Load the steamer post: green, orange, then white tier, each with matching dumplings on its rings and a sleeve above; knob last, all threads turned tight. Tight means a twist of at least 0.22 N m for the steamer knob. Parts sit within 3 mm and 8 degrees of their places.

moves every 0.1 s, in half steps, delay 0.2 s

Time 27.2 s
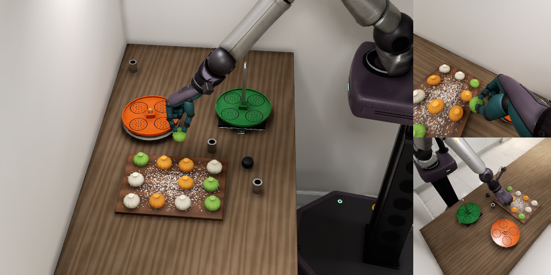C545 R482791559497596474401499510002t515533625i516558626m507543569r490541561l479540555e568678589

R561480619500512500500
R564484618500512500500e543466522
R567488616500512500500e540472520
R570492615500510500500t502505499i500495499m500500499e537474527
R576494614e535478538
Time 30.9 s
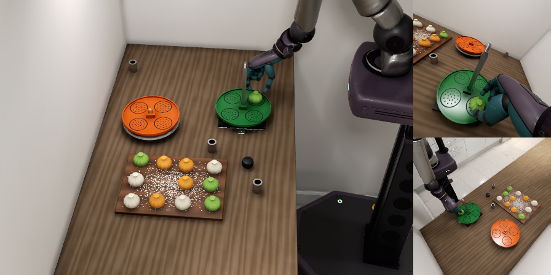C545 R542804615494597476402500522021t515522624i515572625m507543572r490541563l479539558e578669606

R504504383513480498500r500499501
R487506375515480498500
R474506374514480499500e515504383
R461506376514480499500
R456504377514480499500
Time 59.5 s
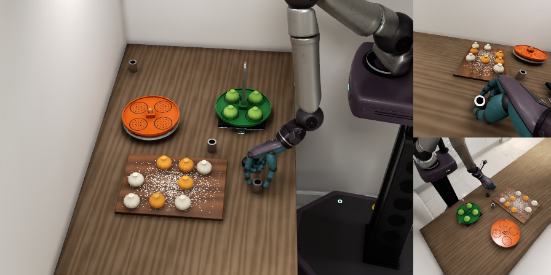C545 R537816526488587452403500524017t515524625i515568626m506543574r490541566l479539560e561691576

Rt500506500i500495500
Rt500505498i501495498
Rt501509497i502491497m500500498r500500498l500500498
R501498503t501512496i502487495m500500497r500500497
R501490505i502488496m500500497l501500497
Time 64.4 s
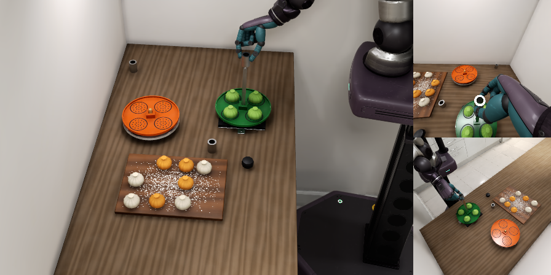C545 R530767608477586455411501546012t516527624i516563625m507545562r490543556l478542551e623654623

R503556502
R503556499
R503556499
R503556499
R502556501
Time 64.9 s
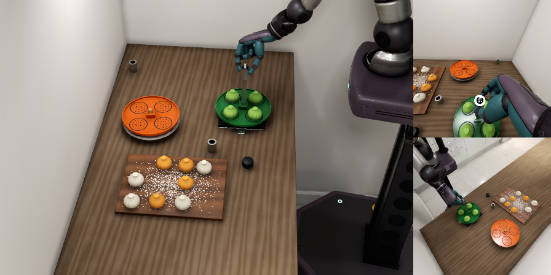C545 R530780608477586455411501546012t516527624i516563625m507545562r490543556l478542551e609657623

R502556501
R503556499
R503556499
R503556499
R503554499
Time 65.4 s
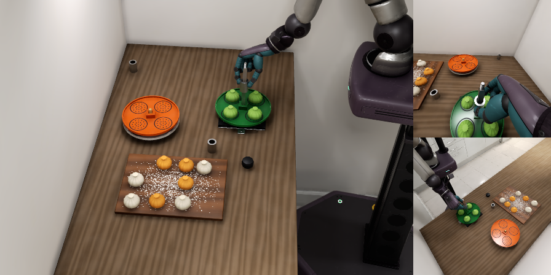C545 R530793608477586455411501546012t516527624i516563625m507545562r490543556l478542551e595665628

R503552499
R503542499
R503532499
R503518499
hold
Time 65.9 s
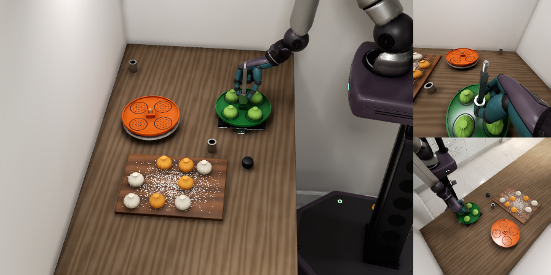C545 R530804608477586455411501546012t516528624i516564625m507545562r490543556l478542551e584675633

hold
Rt501511497i501489497
Rt500505499i500495499
Rt500499500i500501500
Rt500497500i501502500
Rt500496500i501504500
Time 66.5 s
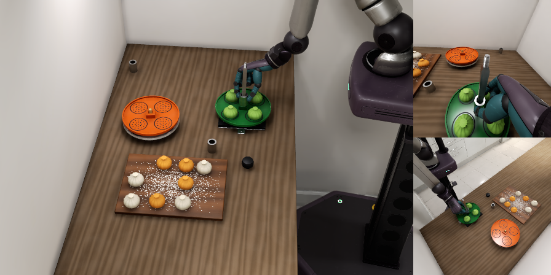C545 R530806608477586455411501546012t516528624i515564625m507545562r490543556l478542551e582677634

Rt500487500i500513500m500499504r500499502l500499501
Rt500490500m500499506r500499504l501498505
Rm500500506r500497505l500499504
Rm499500506r500499506l501499506
Rm499499505
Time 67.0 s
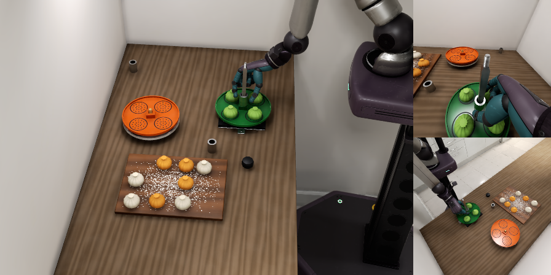C545 R530806608477586455411501546028t516517625i516576626m507544566r490542558l478540552e582677634

Rm500499504r500501503l501499504
R502492504r500500502l500500502
R505484510m500500501
R510472525m500500501r500499501
R513464541
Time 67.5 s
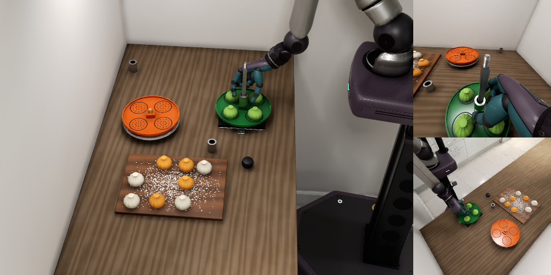C545 R530806608477586455411501546031t516515624i515579626m506543573r490541565l479539559e582677634

R505462550t499501500
R490468550
R462482540
R432494527
R405504510
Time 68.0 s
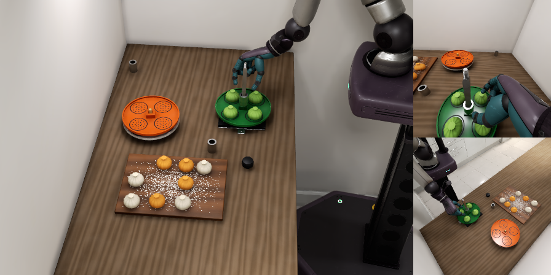C545 R531799616477586455411501546030t515515624i515579626m506543574r490540566l478539559e592671637

R387510494
R379512480
R377510472
R380502466
R387494466
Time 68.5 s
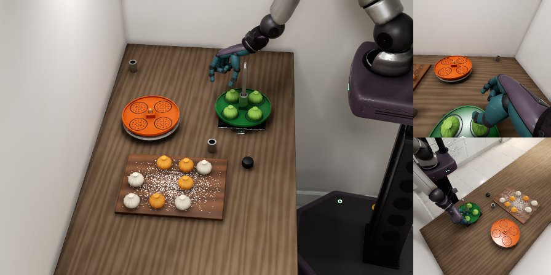C545 R510800618478586455411501546030t515516624i515579626m506543574r490540566l478539559e585677638

R409488473
R436486482
R466488491
hold
hold
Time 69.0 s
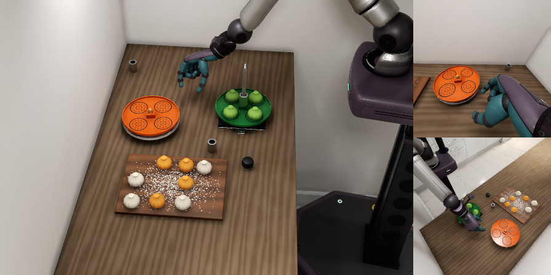C545 R487799612478587455411501546030t515516624i515579626m506543574r490540566l478539559e574683631

hold
Re496498491
hold
Re491496476
Re490494470
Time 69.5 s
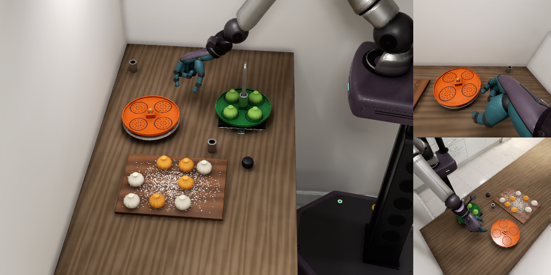C545 R485798611477587455411501546030t515516624i515579626m506543574r490540566l478539559e573683630

Re489494468
hold
hold
hold
hold
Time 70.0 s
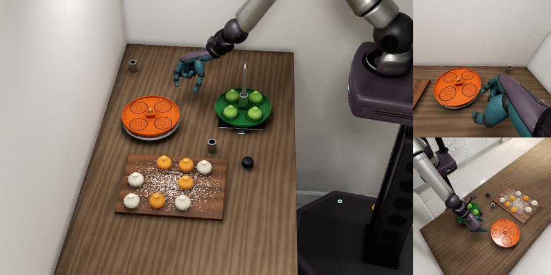C545 R485798611477586455411501546030t515516624i515579626m506543574r490540566l478539559e571682625

R502498501500502500500
R500494500500504500500
R501488498500508500500
R499482495500514500500
R495478492500518500500
R490480489500520500500
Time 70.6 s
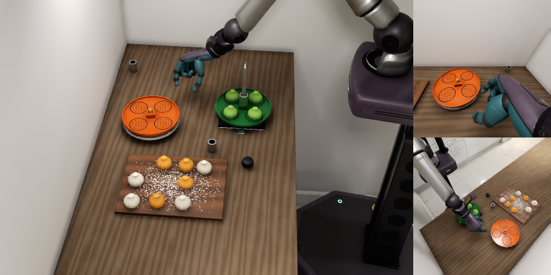C545 R484798611476586456412501548030t515516624i515579626m506543574r490540566l478539559e571681622

R486480489500522500500
R482486484500524500500
R478490479500526500500
R470496472501532498500
R465500469503538499500
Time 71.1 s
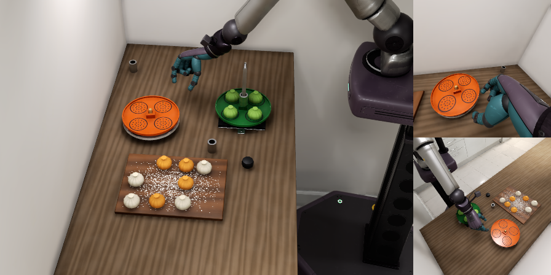C545 R482794609470586460421501561030t515516624i515579626m506543574r490540566l478539559e569677607

R459500463502542501500
R456500464502544501500
R455500466502544501500
R454500467502544501500
R454500467502542501500
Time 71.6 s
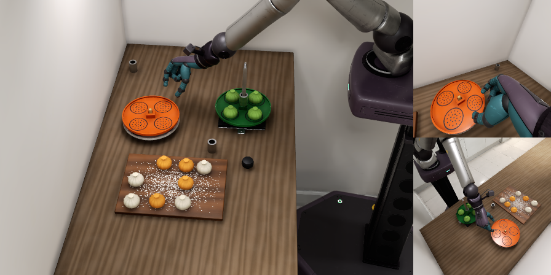C545 R473794603460587470442502581030t515516624i515579626m506543574r490540566l478539559e566684575

R455500470502540501500
R462504477502534501500
R470508484502530501500
R478512489502524501500
R484516492500522500500
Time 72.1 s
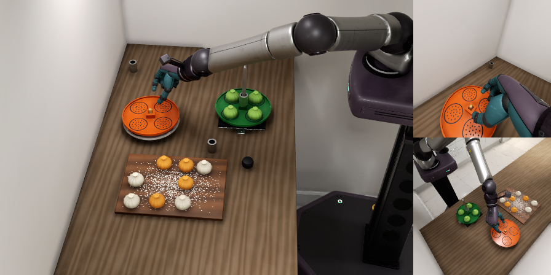C545 R462794596453587484470501595030t515516624i515579626m506543574r490540566l478539559e567706546

R490522494500522500500
R493526496500522500500
R497526498502518501500
R500522500502514501500
R502514501
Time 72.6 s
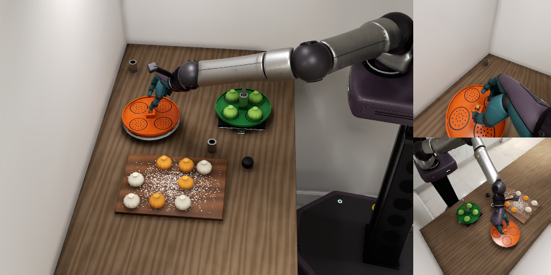C545 R458799594451587494488500599030t515516624i515579626m506543574r490540566l478539559e566721541

R503506502
hold
hold
hold
hold
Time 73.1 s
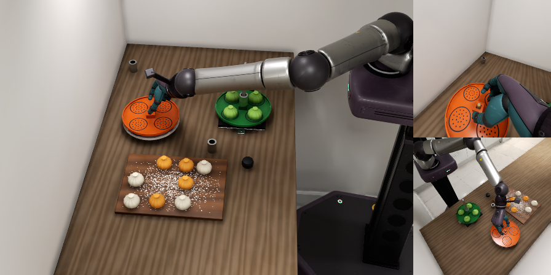C545 R458802594450587497494499600030t515516624i515579626m506543574r490540566l478539559e565726540

hold
hold
R502496504
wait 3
R502506501t500505500i499495500
R503516502
R503532502497502501500t500505500i500495500
R503540502t500504500i500494500
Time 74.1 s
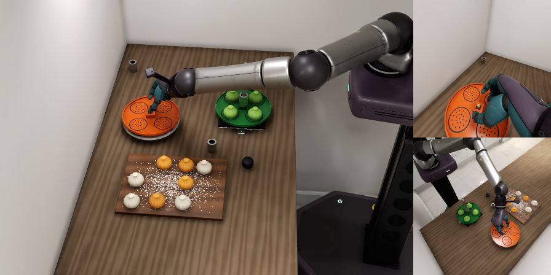C545 R458802595450587497494499600029t515517624i515578626m506543574r490540566l478539559e565726540

R503538502t500504500i500494500
R503528502t500504500i500494500
R504516500t500504500i500494500
Rt500504500i500494500
Rt500505500i500494500
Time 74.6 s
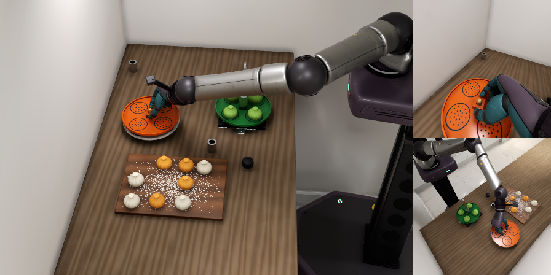C545 R458810595450587497494500600017t515524624i515569626m506543574r490540566l478539559e564731541

Rt500504499i501495499
Rt501512497i502487496m500500498r500500498l501500498
Rt501520494i503480493m500500497r500500497
Rt501515496i502485495m500500497r500500497l501500497
R502496501t500509497i501491497m500500497r500500497
R501484503t501509498m500500497r500500497l501500498
